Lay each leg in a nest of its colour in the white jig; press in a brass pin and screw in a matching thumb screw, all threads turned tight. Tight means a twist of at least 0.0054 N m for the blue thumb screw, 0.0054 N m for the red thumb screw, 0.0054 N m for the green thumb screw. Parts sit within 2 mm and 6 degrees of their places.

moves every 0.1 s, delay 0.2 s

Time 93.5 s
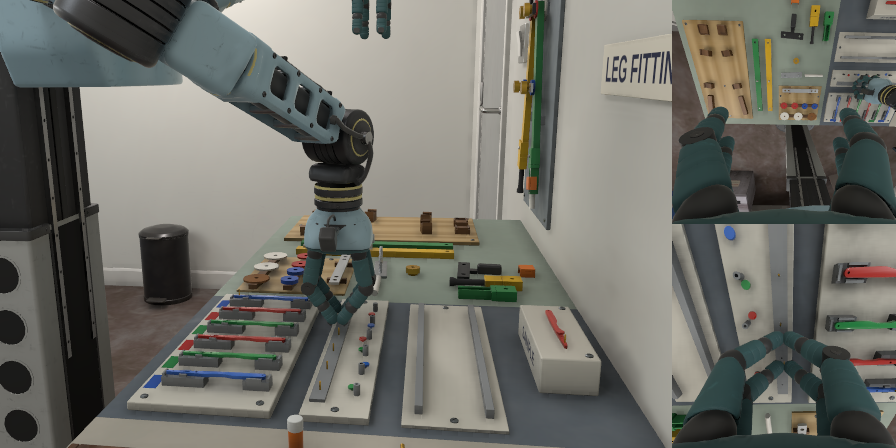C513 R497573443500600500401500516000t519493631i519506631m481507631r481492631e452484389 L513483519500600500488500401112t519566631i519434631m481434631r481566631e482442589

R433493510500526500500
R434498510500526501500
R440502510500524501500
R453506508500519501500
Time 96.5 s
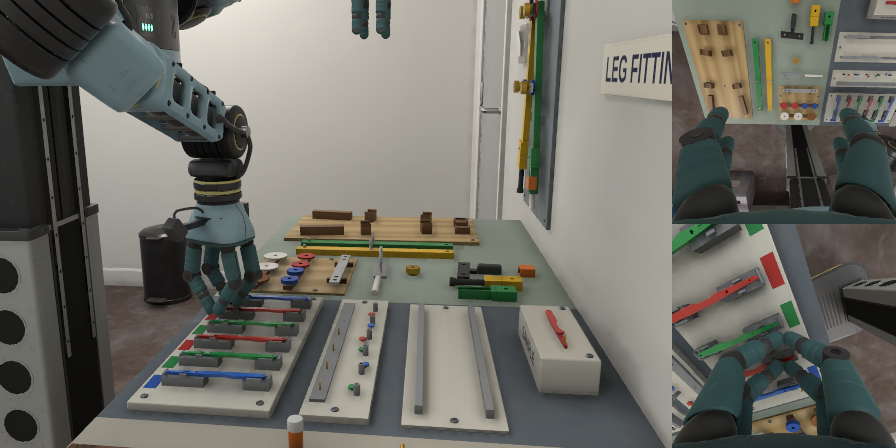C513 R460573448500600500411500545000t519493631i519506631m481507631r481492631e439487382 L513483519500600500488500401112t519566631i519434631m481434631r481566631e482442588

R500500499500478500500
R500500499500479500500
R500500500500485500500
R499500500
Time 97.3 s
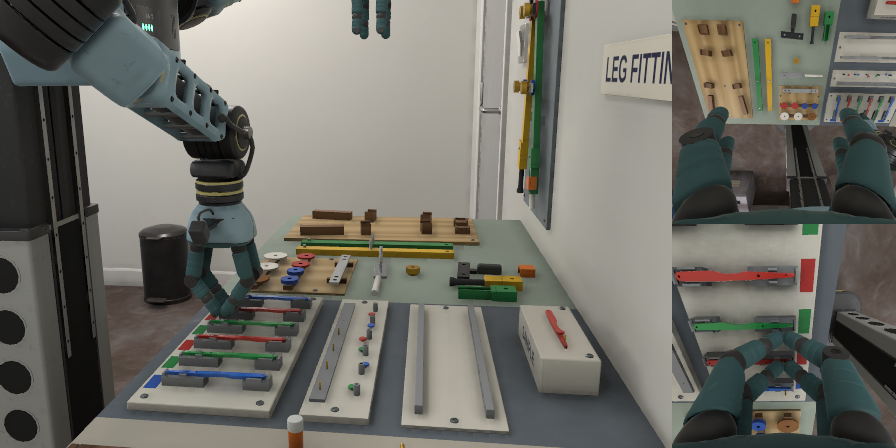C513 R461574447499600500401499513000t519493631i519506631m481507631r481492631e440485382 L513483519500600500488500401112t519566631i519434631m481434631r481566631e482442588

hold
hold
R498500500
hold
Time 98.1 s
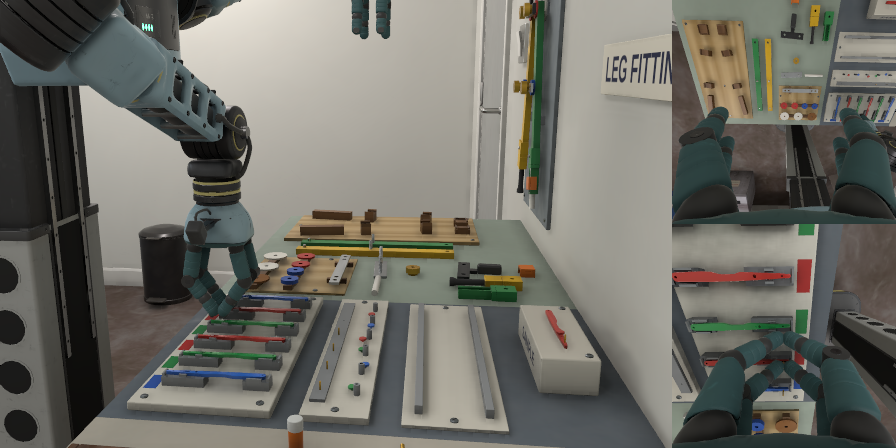C513 R460574447500600500401499514000t519493631i519506631m481507631r481492631e440485382 L513483519500600500488500401112t519566631i519434631m481434631r481566631e482442588

hold
hold
R499500500
hold
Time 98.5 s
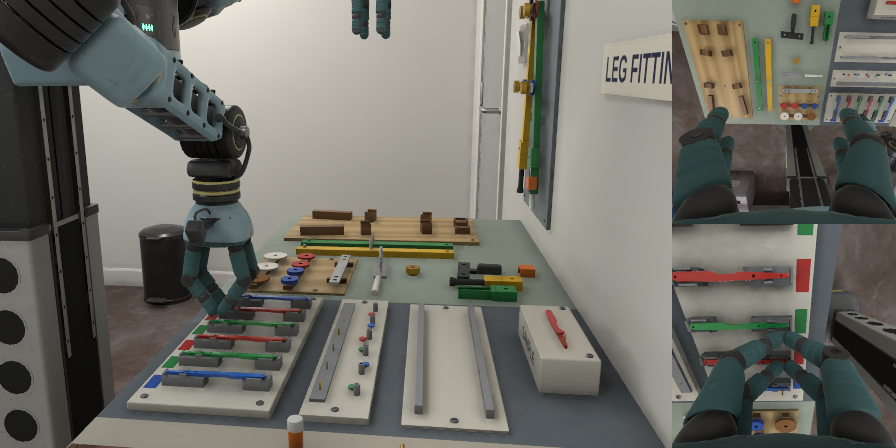C513 R460573447500600500401500514000t519493631i519506631m481507631r481492631e440485382 L513483519500600500488500401112t519566631i519434631m481434631r481566631e482442588

hold
hold
hold
hold
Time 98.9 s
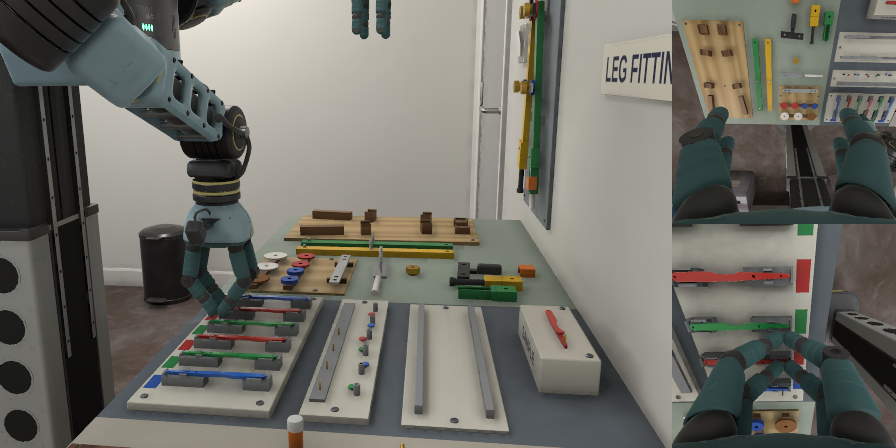C513 R460574447499600500401499514000t519493631i519506631m481507631r481492631e440485382 L513483519500600500488500401112t519566631i519434631m481434631r481566631e482442589

hold
R500500501
hold
R501499501
hold
R501499500
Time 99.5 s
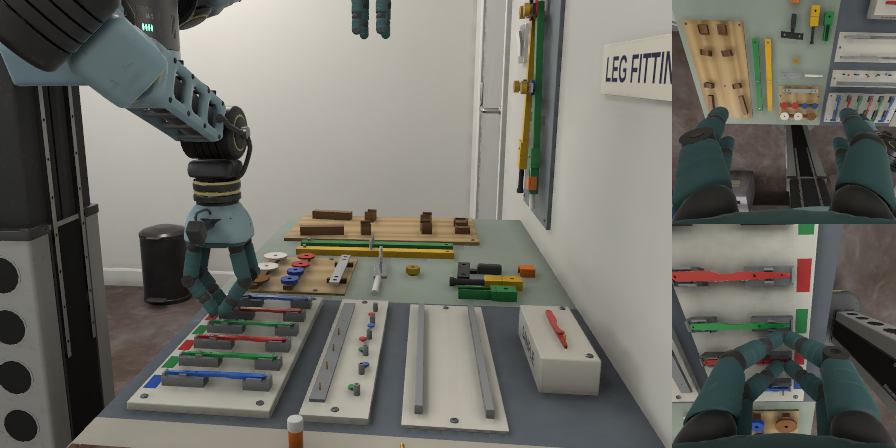C513 R460574447499600500401499514000t519493631i519506631m481507631r481492631e440485382 L513483519500600500488500401112t519566631i519434631m481434631r481566631e482442589

hold
R500500500
R500500500
hold
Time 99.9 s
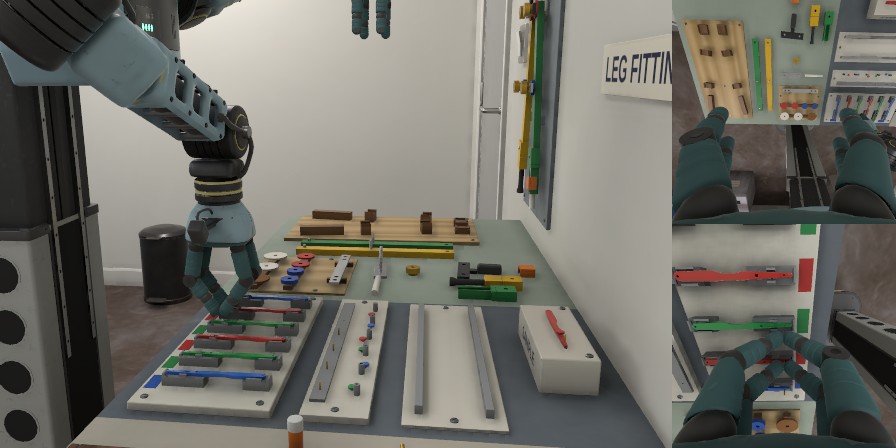C513 R461573447499600500401499514000t519493631i519506631m481507631r481492631e440485382 L513483519500600500488500401112t519566631i519434631m481434631r481566631e482442588

R500500501
hold
hold
R500499500
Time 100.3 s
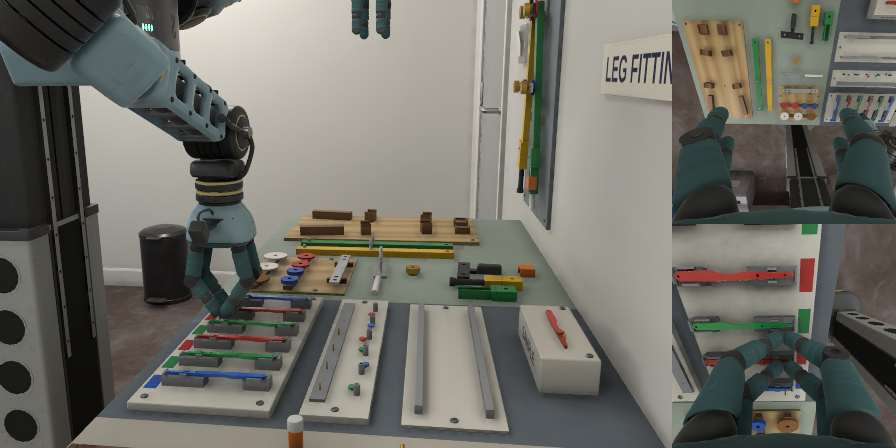C513 R461574447499600500401499514000t519493631i519506631m481507631r481492631e440485382 L513483519500600500488500401112t519566631i519434631m481434631r481566631e482442588

hold
hold
hold
Rm500497499
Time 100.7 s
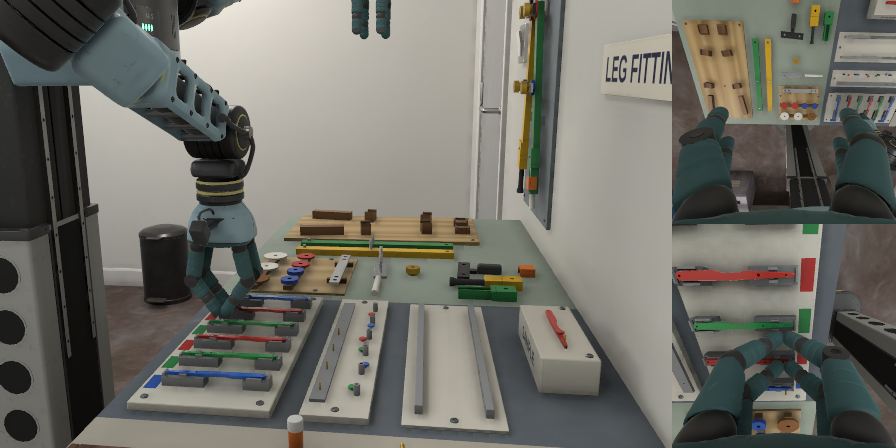C513 R461573447499600500401499513000t519493631i519506631m481507631r481493631e440485382 L513483519500600500488500401112t519566631i519434631m481434631r481566631e482442588

R498500501
hold
R497500501
hold
R497499500
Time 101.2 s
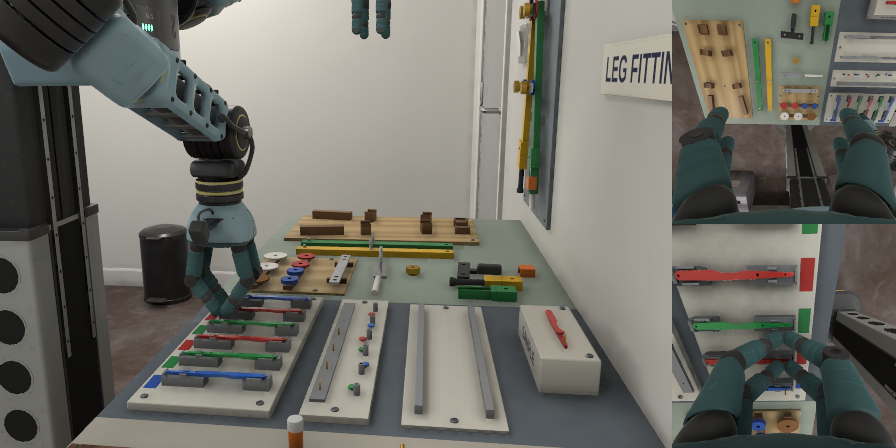C513 R461574448499600500401499514000t519493631i519506631m481508631r481493631e440485382 L513483519500600500488500401112t519566631i519434631m481434631r481566631e482442588

R497499500
hold
R498500501
hold
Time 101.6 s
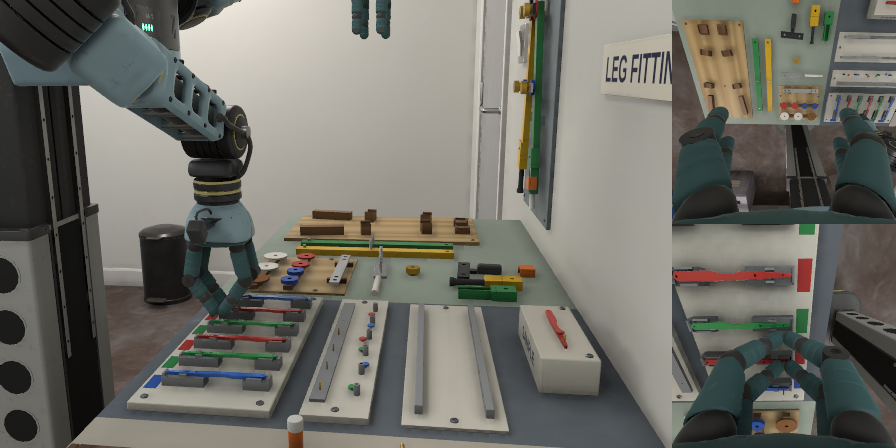C513 R460573447500600500401500514000t519493631i519506631m481507631r481493631e440485382 L513483519500600500488500401112t519566631i519434631m481434631r481566631e482442588

hold
hold
hold
hold
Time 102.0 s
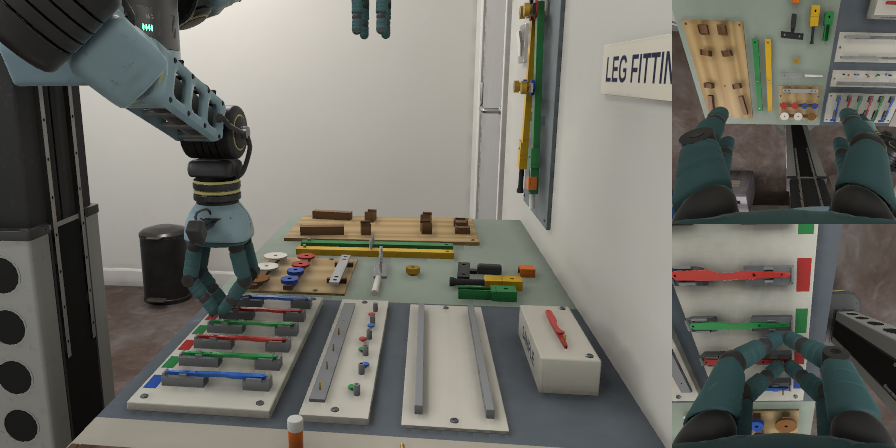C513 R460574448500600500401499514000t519493631i519506631m481507631r481493631e440485382 L513483519500600500488500401112t519566631i519434631m481434631r481566631e482442588

hold
hold
hold
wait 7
R500500500
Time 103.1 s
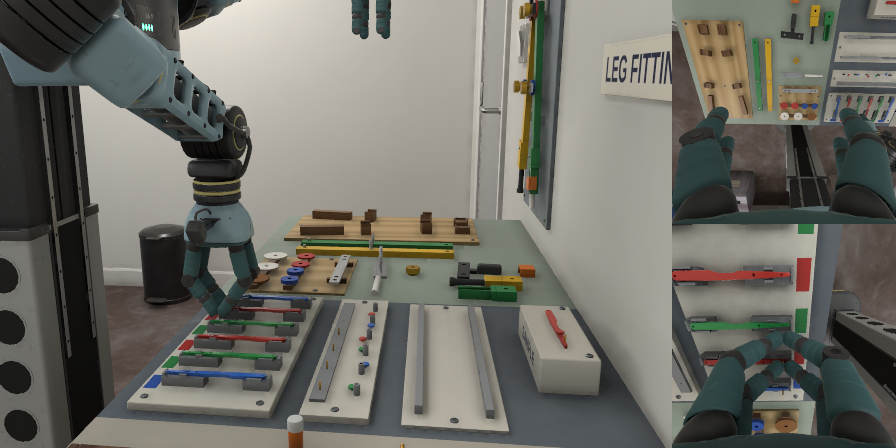C513 R460574448499600500401499514000t519493631i519506631m481507631r481492631e440486382 L513483519500600500488500401112t519566631i519434631m481434631r481566631e482442589

hold
hold
hold
Rt500500499i500499499m500499499r500502499
Rt500497500i500503500m500502500r500498500
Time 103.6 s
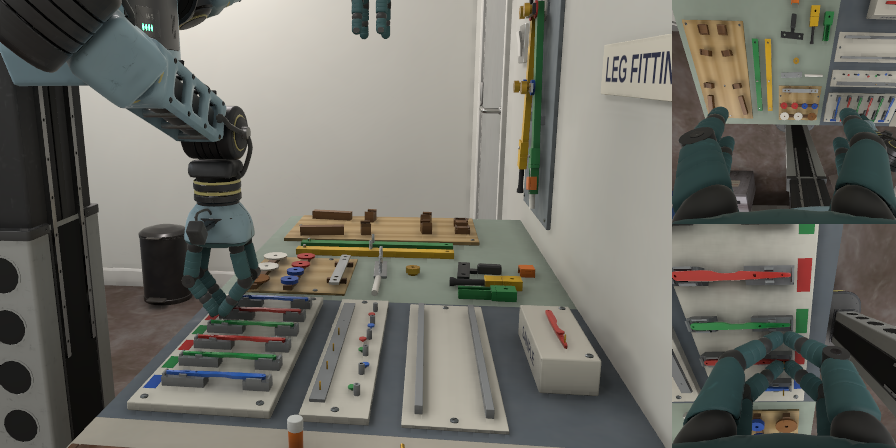C513 R460574447499600500401499514000t519493631i519506631m481507631r481493631e440485382 L513483519500600500488500401112t519566631i519434631m481434631r481566631e482442588

Rt500496500i500506500m500504500r500496500
Rt500496500m500504500r500495500
Rr500497500
hold
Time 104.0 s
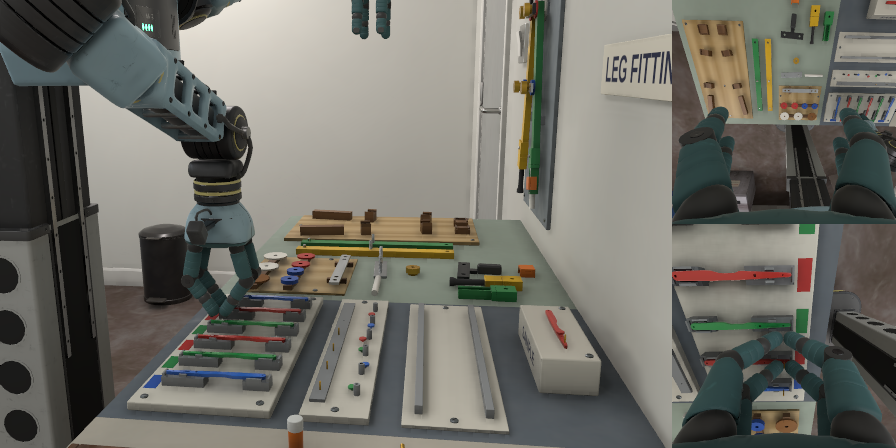C513 R460574447499600500401499514003t519490631i519509631m481510631r481490631e440485382 L513483519500600500488500401112t519566631i519434631m481434631r481566631e482442588

hold
R500499500
R499495500
R497490501
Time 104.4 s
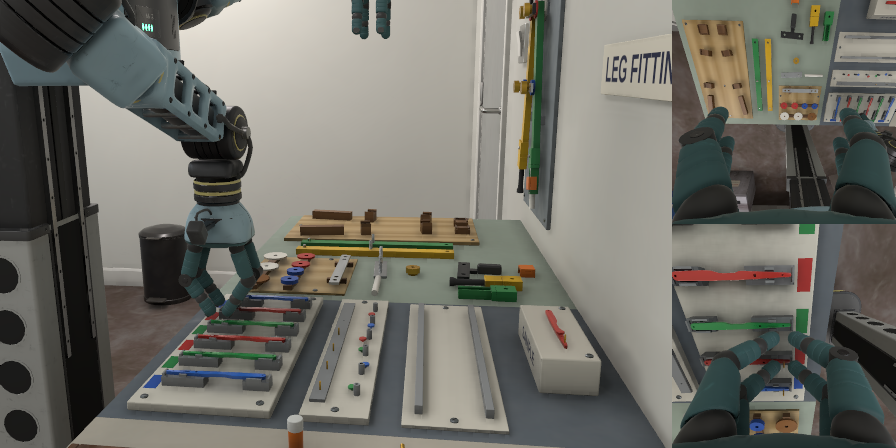C513 R460574447499600500401499514008t519488631i519512631m481512631r481488631e440485382 L513483519500600500488500401112t519566631i519434631m481434631r481566631e482442588

R493490501
R489493502
hold
R494498501
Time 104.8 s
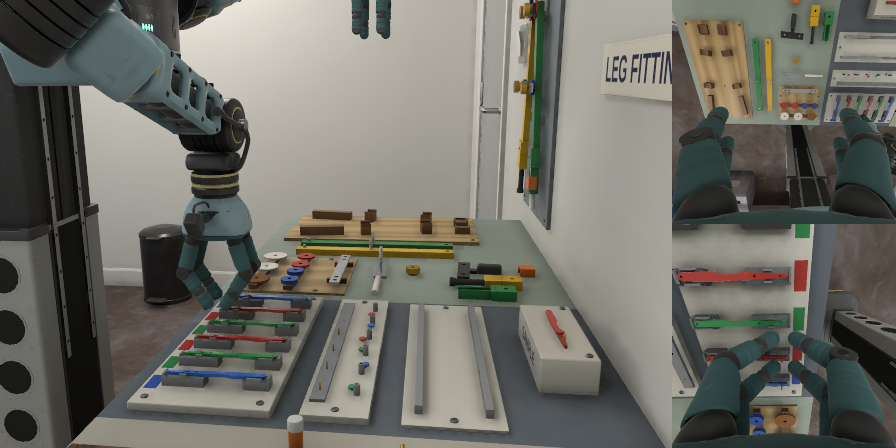C513 R459571448500600500401500513008t519488631i519512631m481512631r481488631e439485381 L513483519500600500488500401112t519566631i519434631m481434631r481566631e482442588

hold
hold
hold
R499501500
R498503500
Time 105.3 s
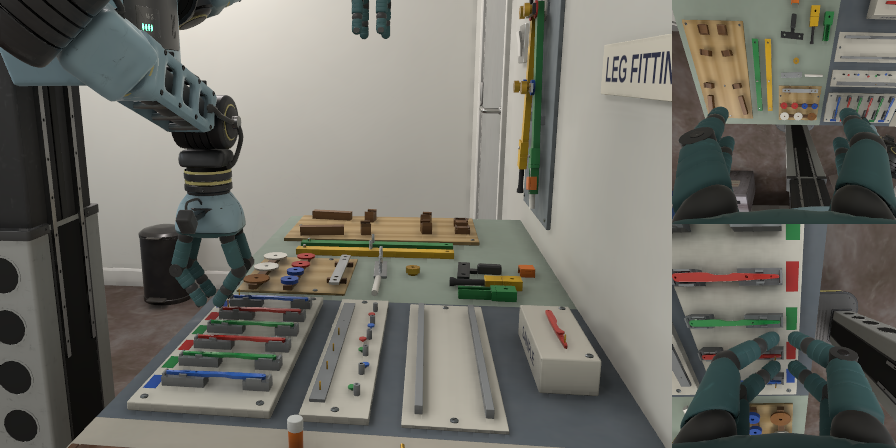C513 R457570448500600500401499514008t519488631i519512631m481512631r481488631e438485381 L513483519500600500488500401112t519566631i519434631m481434631r481566631e482442588

R499503499
R500503499
R500503499
hold
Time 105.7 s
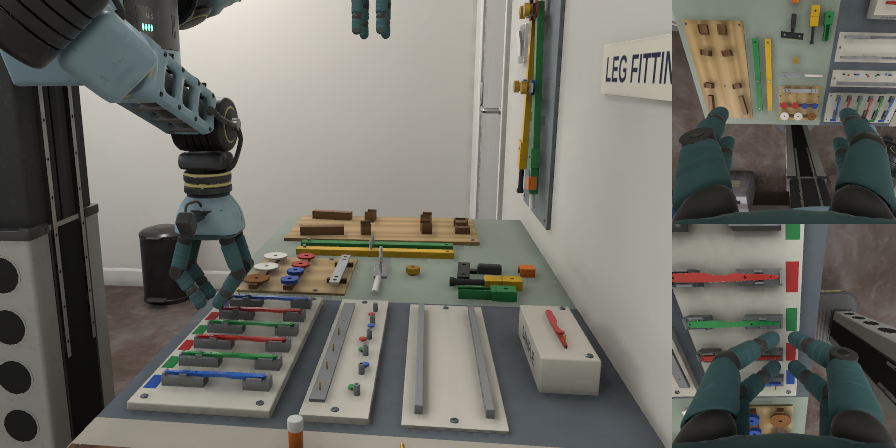C513 R457571448500600500401500513008t519488631i519512631m481512631r481489631e438485381 L513483519500600500488500401112t519566631i519434631m481434631r481566631e482442588

Rr500498501
R499502500
hold
Rr500497501
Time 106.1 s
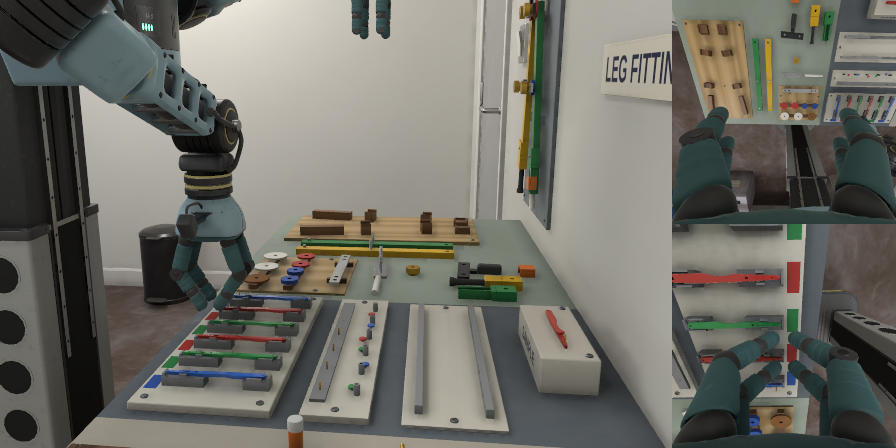C513 R458572447500600500401500513008t519488631i519512631m481512631r481490630e438485381 L513483520500600500488500401112t519566631i519434631m481434631r481566631e482442588

hold
Rr500496502
hold
R499503500
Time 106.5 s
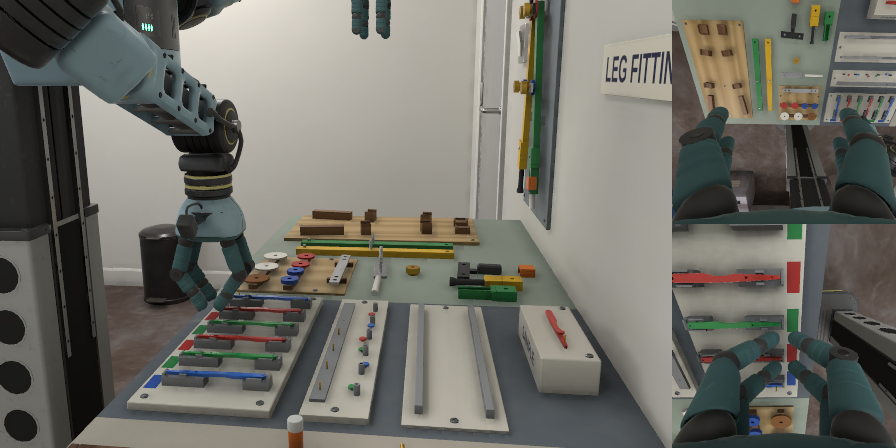C513 R458572447500600501401500513008t519488631i519512631m481512631r481490630e438485381 L513483520500600500488500401112t519566631i519434631m481434631r481566631e482442588

Rr500495502
R500504499r500495502
R500505499r500494503
R499504499499500500500
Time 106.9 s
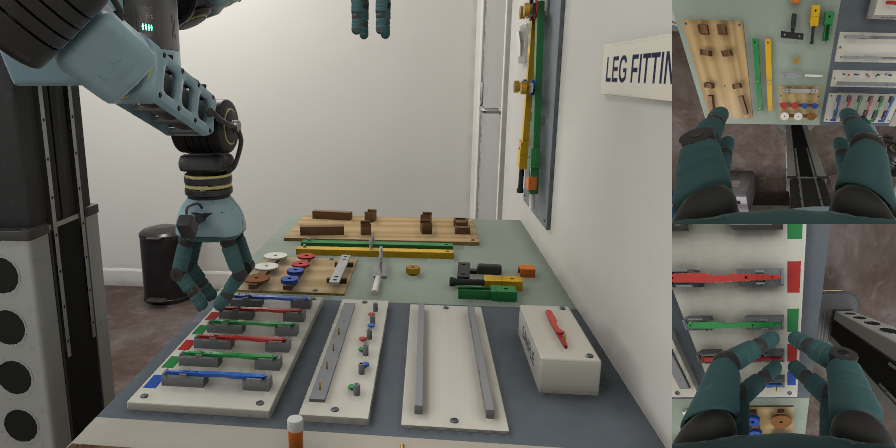C513 R458572447500600501401500513008t519488631i519512631m481512631r481490630e438485381 L512483520500600500488500401112t519566631i519434631m481434631r481566631e482442588

Rr500493504
Rr500492504
hold
Rr500491504
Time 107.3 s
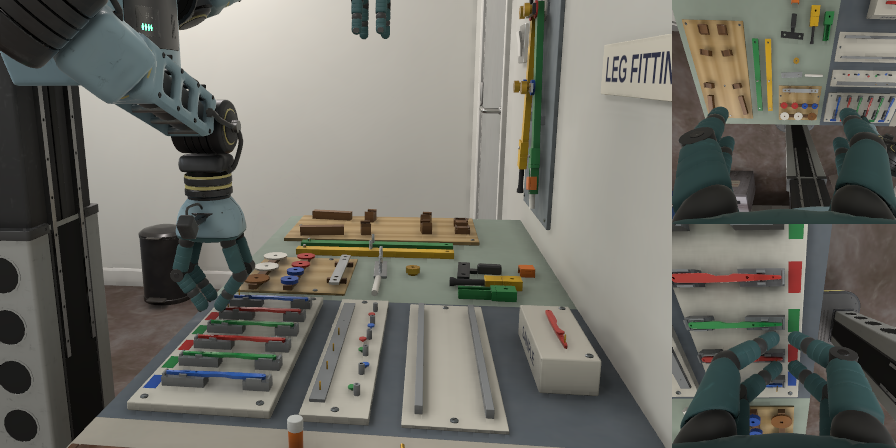C513 R458572447501600501401500513008t519488631i519512631m481512631r481490630e438485381 L512483520500600500488500401112t519566631i519434631m481434631r481566631e482442588

hold
R499506500r500490504
hold
R498507499r500490504
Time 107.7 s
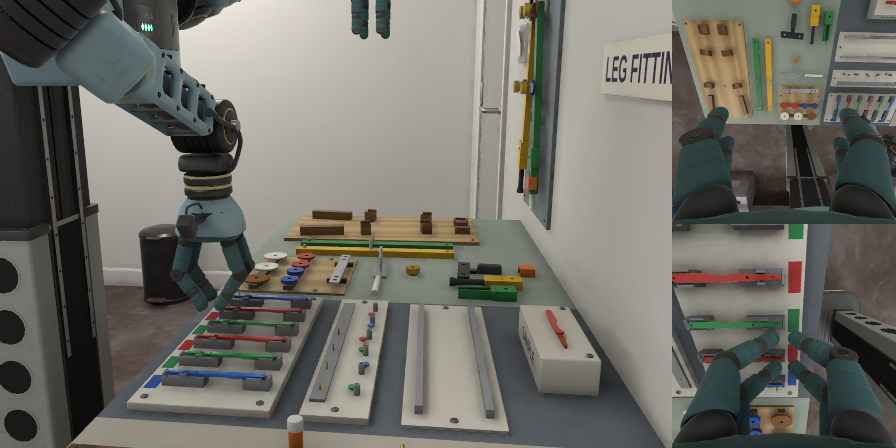C513 R458572447501600501401501513008t519488631i519512631m481512631r481490630e438485381 L512483520500600500488500401112t519566631i519434631m481434631r481566631e482442588

R498508499r500489505
hold
Rr500488505
hold
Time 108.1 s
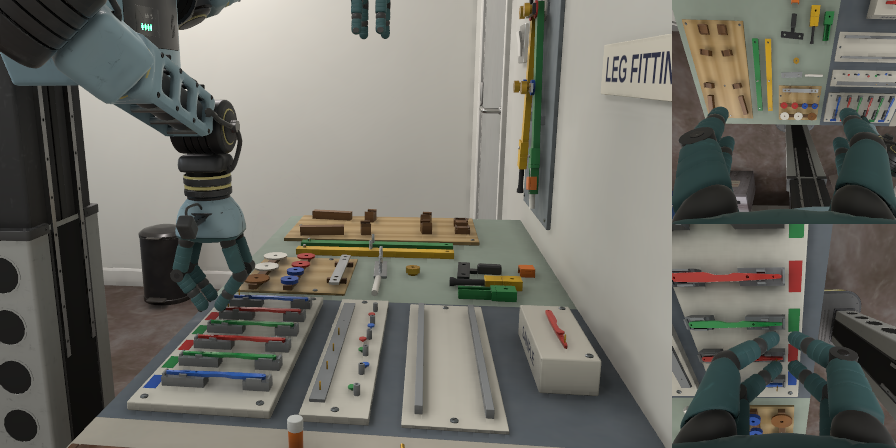C513 R458572448501600501401501513008t519488631i519512631m481512631r481491630e438485380 L512483520500600500488500401112t519566631i519434631m481434631r481566631e483442588

Rr500486506
hold
Rr500485506
R498508499r500484506
R497509498
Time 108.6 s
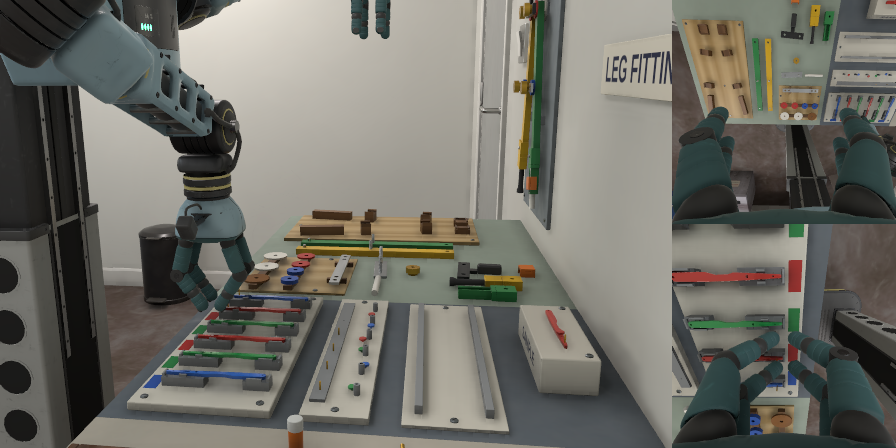C513 R458572448501600501401501513008t519488631i519512631m481512631r481491630e438485380 L512483520500600500488500401112t519566631i519434631m481434631r481566631e483442588

Rr500483506
R497510498
Rr500482506
Rr500481506
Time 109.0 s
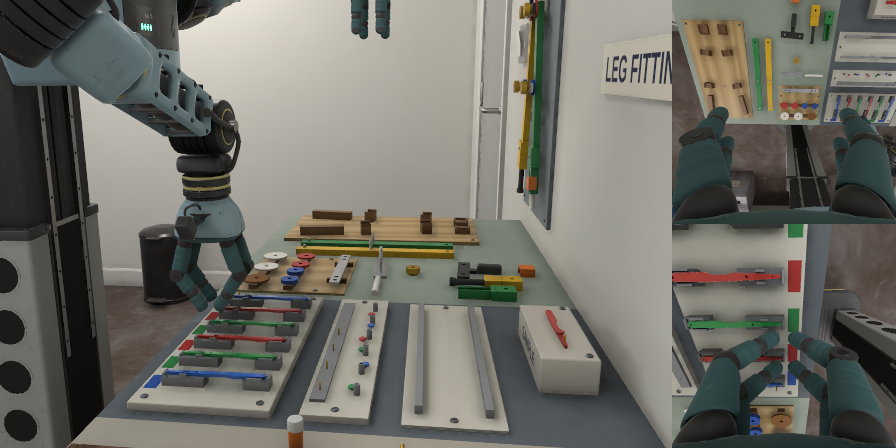C513 R458572448501600501401501513008t519488631i519512631m481512631r481490630e437485380 L512483520500600500488500401112t519566631i519434631m481434631r481566631e483442588

Rr500481507
Rr500481507
Rr500481507
Rr500480507
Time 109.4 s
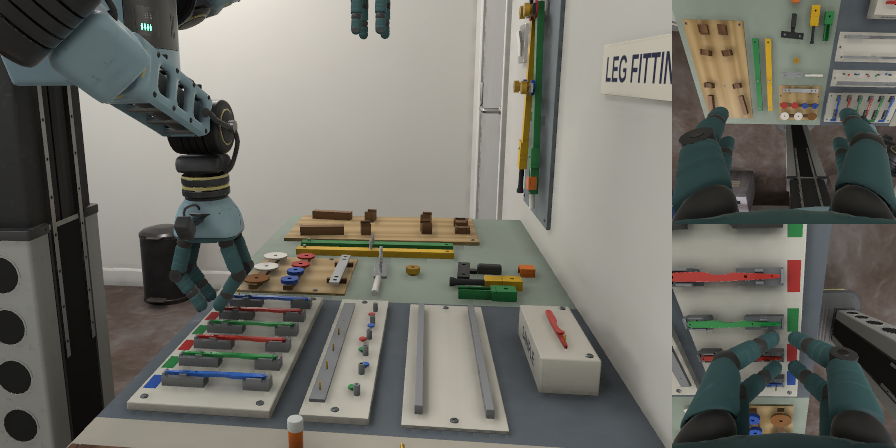C513 R457572448502600502401501513008t519488631i519512631m481512631r481490630e437485380 L512483520500600500488500401112t519566631i519434631m481434631r481566631e483442588

hold
R499508499
R499505499r500480506
R498503500
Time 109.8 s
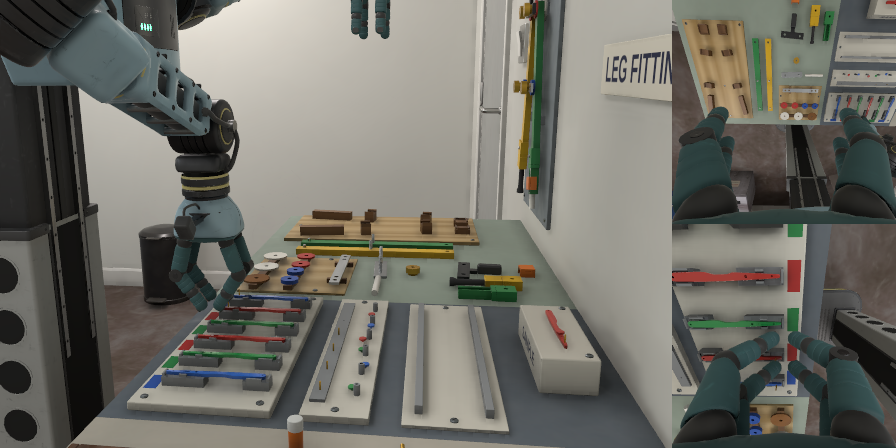C513 R458572448502600502401502513008t519488631i519512631m481512631r481488631e437485380 L512483520500600500488500401112t519566631i519434631m481434631r481566631e483442588

R498494502r500497500
R497493503r500503499
R499493502r500511496
R506492498r500512496
